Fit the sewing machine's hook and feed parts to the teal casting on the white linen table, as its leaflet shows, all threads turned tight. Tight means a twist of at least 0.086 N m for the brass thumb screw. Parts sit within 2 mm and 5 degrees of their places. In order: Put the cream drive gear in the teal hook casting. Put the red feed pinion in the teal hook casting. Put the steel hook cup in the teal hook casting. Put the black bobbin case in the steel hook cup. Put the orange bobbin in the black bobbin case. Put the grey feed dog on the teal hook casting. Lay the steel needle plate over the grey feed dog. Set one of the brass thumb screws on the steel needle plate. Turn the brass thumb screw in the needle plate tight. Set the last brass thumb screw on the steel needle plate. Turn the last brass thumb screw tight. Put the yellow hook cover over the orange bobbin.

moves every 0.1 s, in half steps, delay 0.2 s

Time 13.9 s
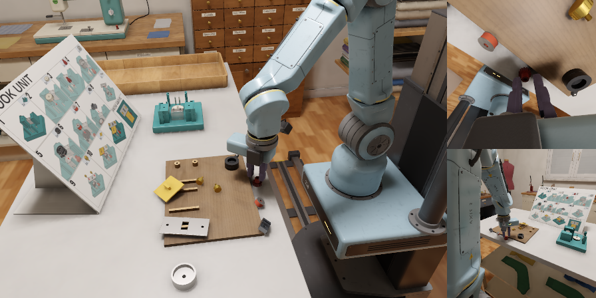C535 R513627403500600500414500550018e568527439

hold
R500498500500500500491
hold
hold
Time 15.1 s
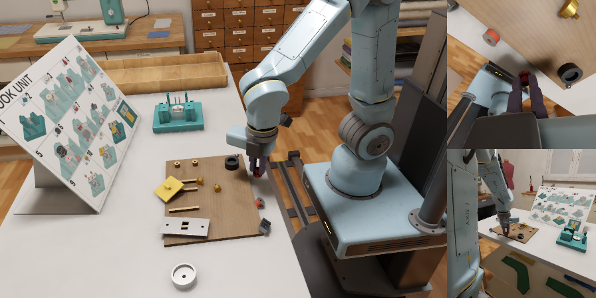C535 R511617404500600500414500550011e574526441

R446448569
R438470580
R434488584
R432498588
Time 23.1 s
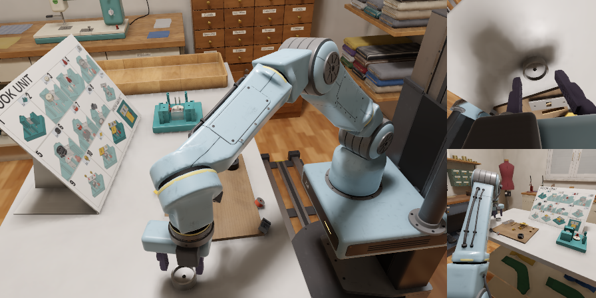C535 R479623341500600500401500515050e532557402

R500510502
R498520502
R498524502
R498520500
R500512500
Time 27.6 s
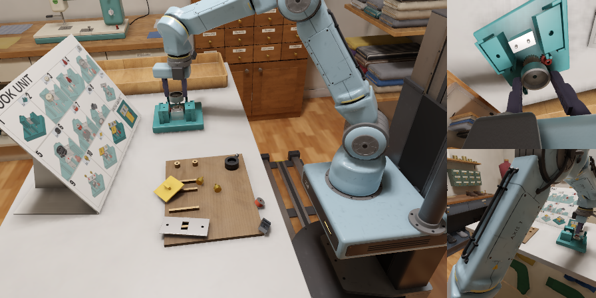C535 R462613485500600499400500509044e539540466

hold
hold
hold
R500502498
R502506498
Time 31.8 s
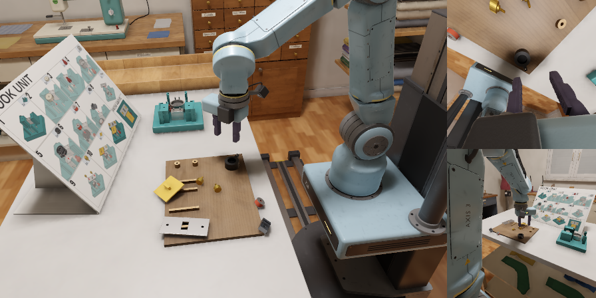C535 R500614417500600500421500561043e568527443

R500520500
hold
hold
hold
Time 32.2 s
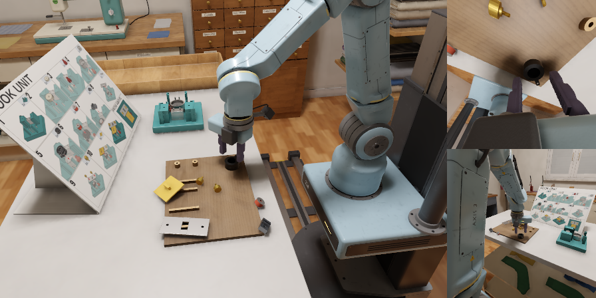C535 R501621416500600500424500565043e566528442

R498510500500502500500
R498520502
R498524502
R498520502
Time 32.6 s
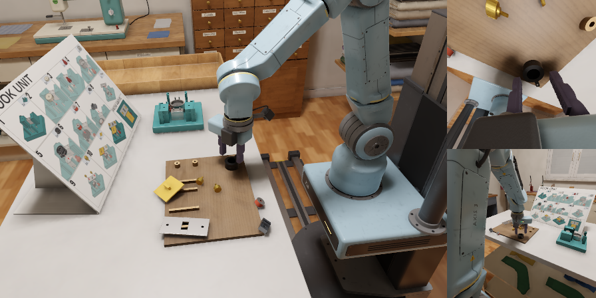C535 R500624416500600500424500566043e564528442

R498512500
hold
hold
R500500500500500500490
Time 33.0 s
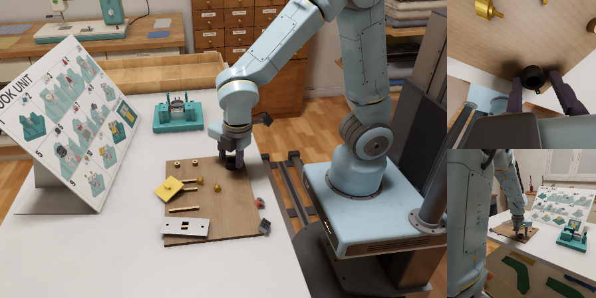C535 R500626416500600500425500566043e562528441

hold
hold
hold
R500498500
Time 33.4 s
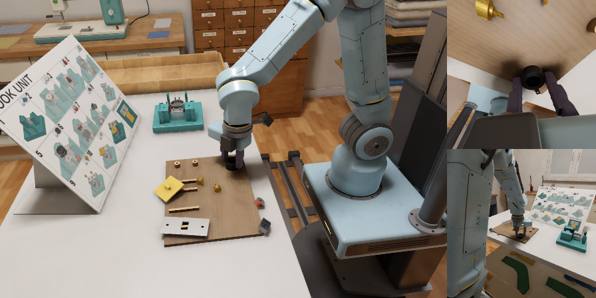C535 R500626416500600500425500566035e562528441

R500486500500500500497
R500470500500498500500
R498446506500492502500
R490426518500486500500
R479424541500482500500
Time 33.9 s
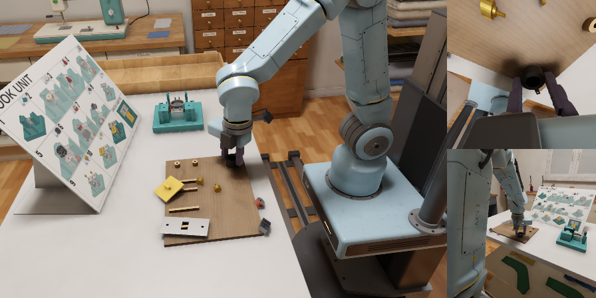C535 R500622416500600500424500564035e567527442

R464434561500480500500
R456456579500478500500
R448478589500478498500
R446492593500480500500
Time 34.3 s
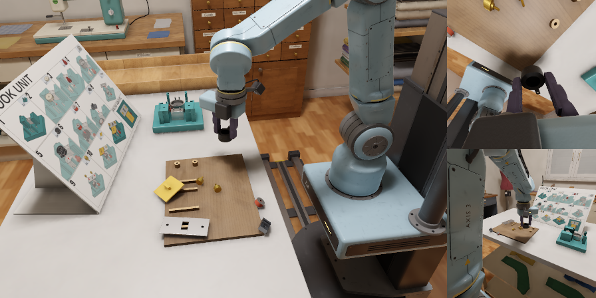C535 R494606427499600500415499553035e569527445

R446498593500480500500
R448500593500478500500
R445502596500478500500
R446500593500480500500
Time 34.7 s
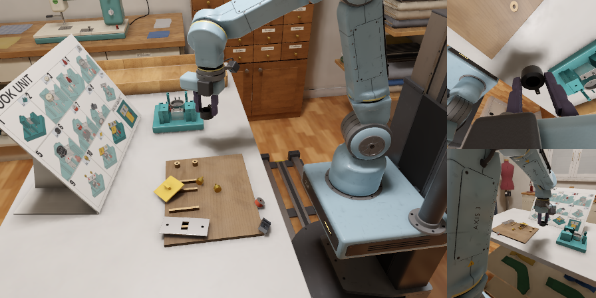C535 R483604447500600499408500538035e560529450

R446500593500480500500
R447502595500478502500
R446508591500478502500
R454524579500480500500
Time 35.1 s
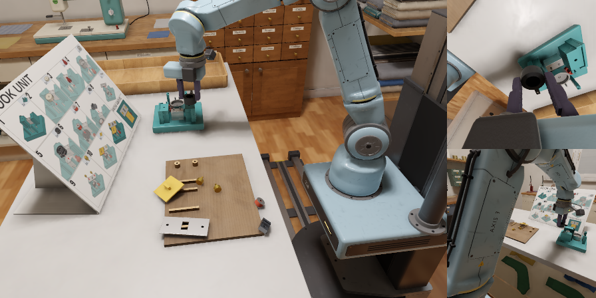C535 R471604469500600499403500523035e548534458

R464540563502484500500
R481540535502490500500
R494528508
R500516500
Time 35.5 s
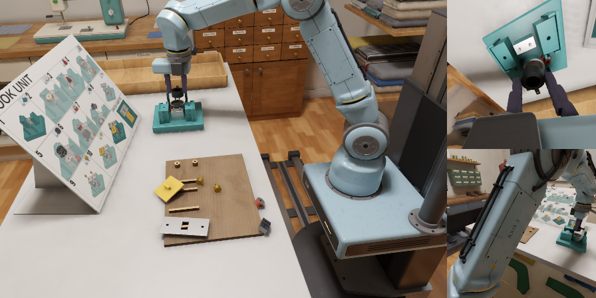C535 R462611485500600499400500509035e539540465

R500508500
hold
hold
hold
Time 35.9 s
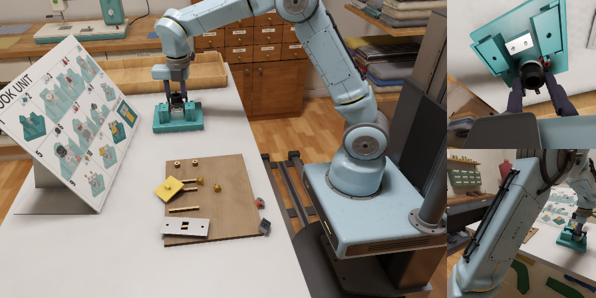C535 R461614485500600500400500508035e538541466

R502504498
R502508498500502500500
R500510498
R500514500
R500516500
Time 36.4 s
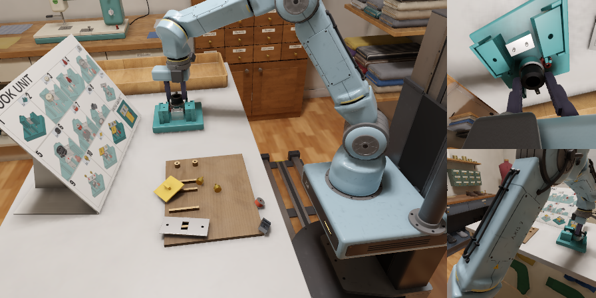C535 R462615485500600500400500509035e538541466

R500514500
R500508500
hold
hold
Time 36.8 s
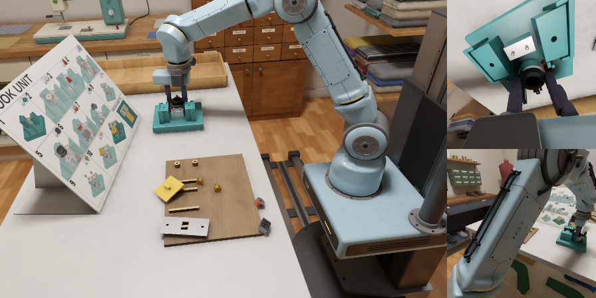C535 R462618485500600500400500509035e537541466

R500502500500500500505
hold
hold
hold
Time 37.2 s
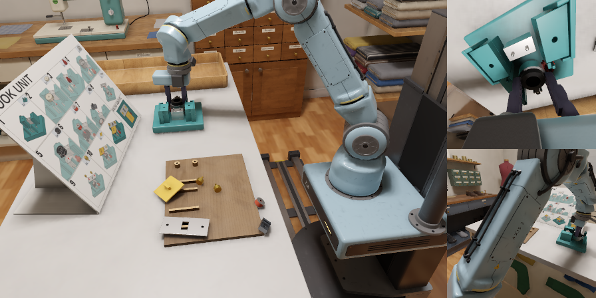C535 R462618485500600500400500509040e537541466

hold
R502498500
R502490500
R502478500
R504460494500498500500
R510438486500494502500
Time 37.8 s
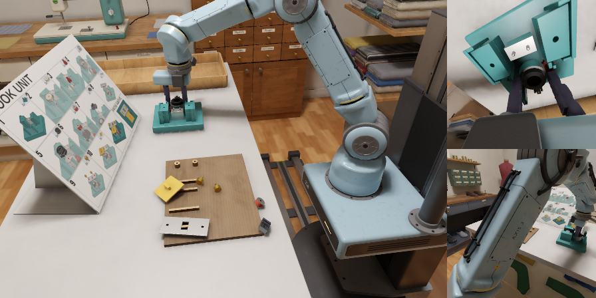C535 R462617485500600500400500509040e538541466

R527440463500488508487
R548468435500482512500
R562488416500478514500
R564498412500478514500
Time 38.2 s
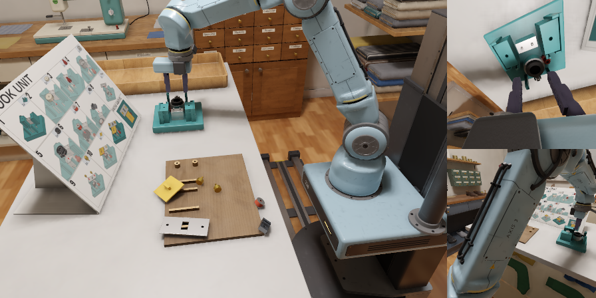C535 R466606479496600500400496503033e549534461

R566500410502476516500
R564500410502476516500
R566498410502476514500
R564498412502478514500
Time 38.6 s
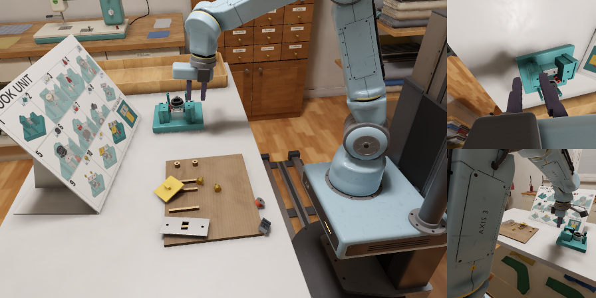C535 R480605459484599499402484485027e568527452

R564500412504478514500
R566500412504478516500
R566500412504478516500
R564498412506478514500
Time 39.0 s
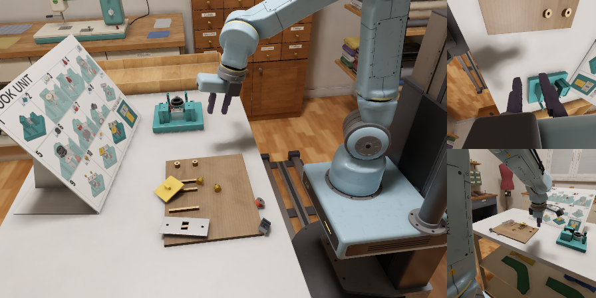C535 R495605439473596499409474467027e587524445

R562498412506478514500
R564498412506478516500
R564500412508478516500
R564500410508478516500
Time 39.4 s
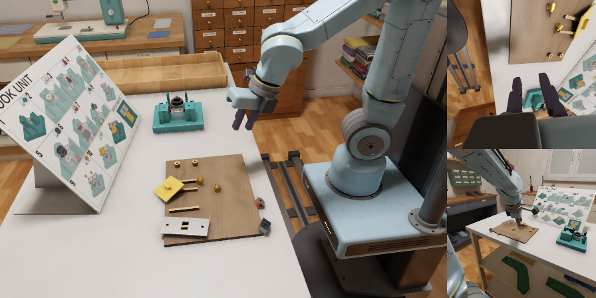C535 R509604419462592498420466451027e603525442

R558510410508480514500
R546526411510480516500
R524538427510482514500e475496481
R499540458506488510500e454492485
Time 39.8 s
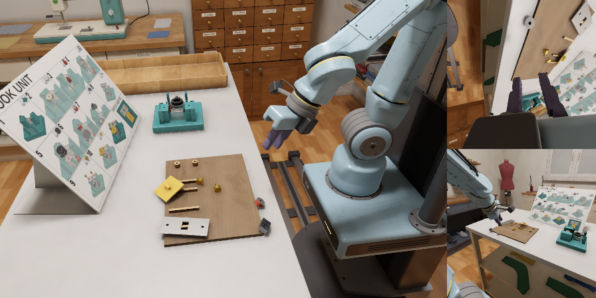C535 R522606399451587497433461436027e610527439

R483542478504490506500
R480542485506490506500
R480536489504492506500
R482530494502496504500
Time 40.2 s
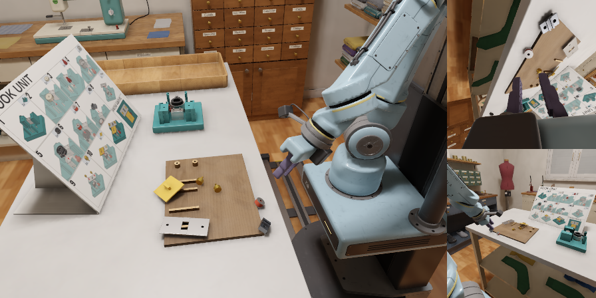C535 R522615390446584497443461428027e598525436

R486522498502498504500
R490510498500498502500e443500526
R496502498e492502504
Re506500498
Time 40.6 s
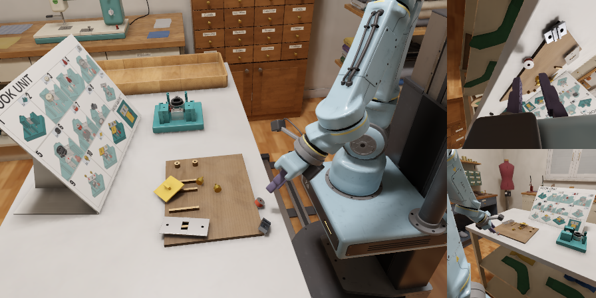C535 R519621389443582497447461425027e582525441

hold
hold
R496506500
R490512500500498500500
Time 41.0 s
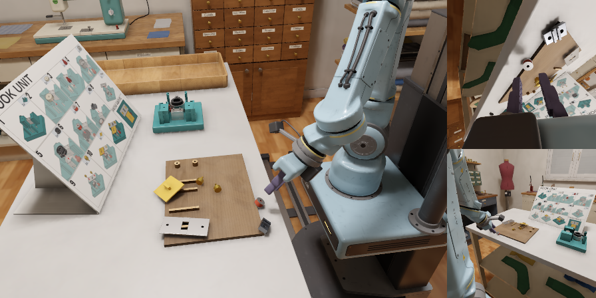C535 R519621389443582496447460425027e583525440

R480522499498494498500
R478530497498494498500
R480528499500496498500
R488518496500496498500
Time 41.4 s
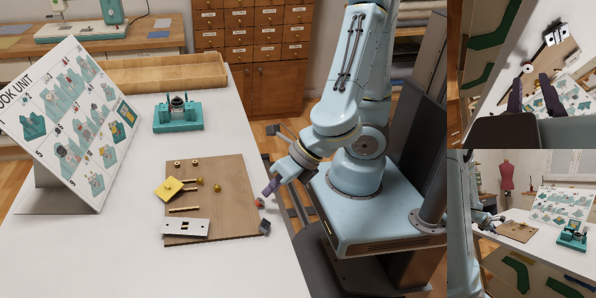C535 R516624388444583494448460424027e569527445

R492512498
R492510500498500500491
hold
R500502500500500500500
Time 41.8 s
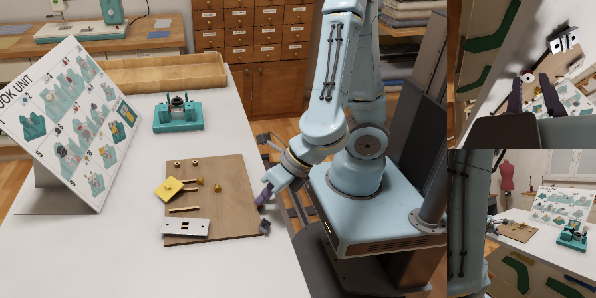C535 R513628388445583493450460423026e562528446

R500500500500500500496
hold
R500500500
R502498500
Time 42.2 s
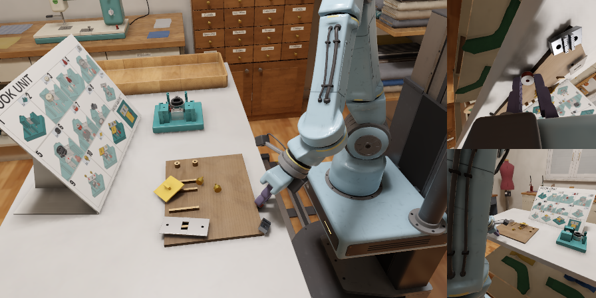C535 R513629388445583493449460424019e561528446

R508490500
R514480502500502500500
R514478504498504498500e542490501
R512480504496506496500
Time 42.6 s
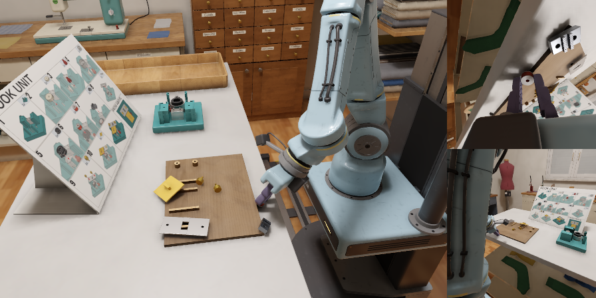C535 R514627388445583493449460424019e566527445

R510482506496508496500
R512482504496510496500e563492478
R512484506496510494500
R510484504496508496500e593498451
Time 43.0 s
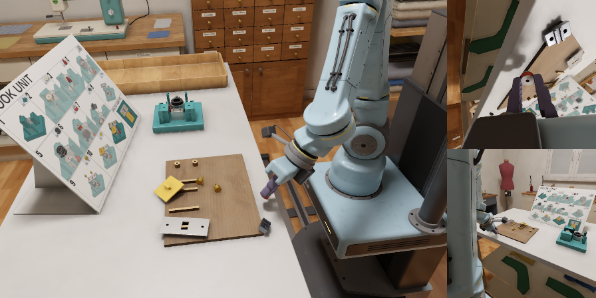C535 R516623389447584493445459428019e578525443

R508482502494508498500e573502464
R510480504494508496500e556502482
R508472516492514494500e554502493
R507464528490520492500e556504500
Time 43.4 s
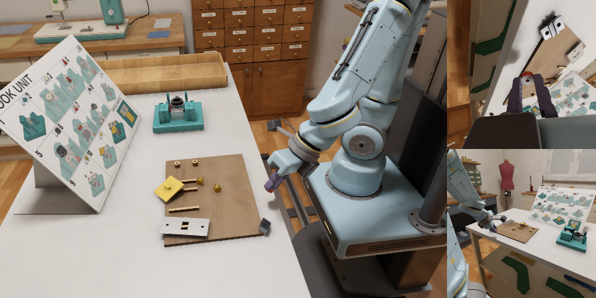C535 R519619390448585493439458433019e595525435

R507460534488522490500e554506505
R503462538488524490500e544506505
R482468557484532488500e516502508
R458478577482542484500e484496510
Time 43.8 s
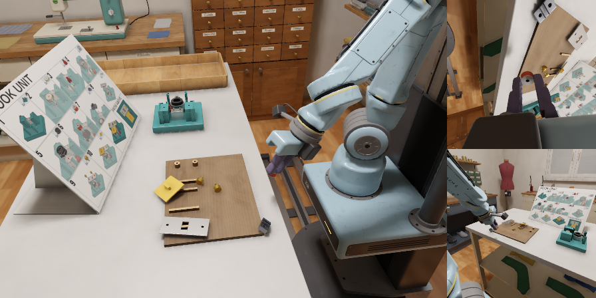C535 R520611396453588494427457446019e607526436

R442490588482546482500e458494511
R438498586482546482500
R436502586484546484500
R436502584486546484500
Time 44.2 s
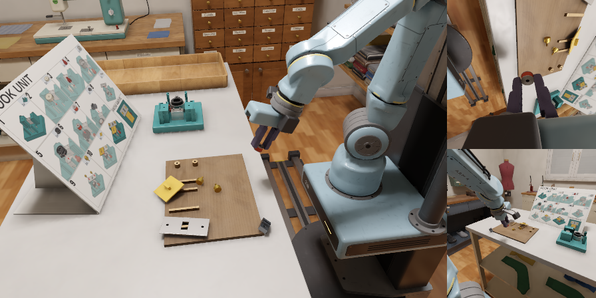C535 R510607413461592495410461478019e599525439

R434500586486548484500
R434500586488548486500
R436500586490548486500
R438502584490548484500
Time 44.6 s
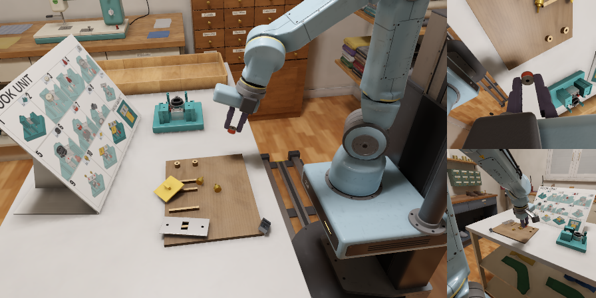C535 R496607432471596496405472516019e583525445

R436502586492550484500
R434500586494550486500
R436500584494550486500
R438500584496548486500
